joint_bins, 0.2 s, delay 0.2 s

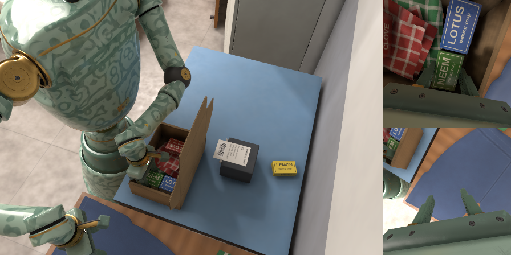R joints 54 87 -55 115 118 -85 -7, 399 -402 201, 14 22 -97, 84 -55 0, 57. L joints 52 -12 -84 80 74 -121 140, 349 -133 45, 20 4 -98, 21 -98 0, 50. Torso joints 347. Base. Camera 728 -474 1063, -30 48 -83, 84 54 0

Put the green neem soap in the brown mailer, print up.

128 128 128 128 128 128 128 133 128 128 128 128 128 128 128 109 128 128 128 128
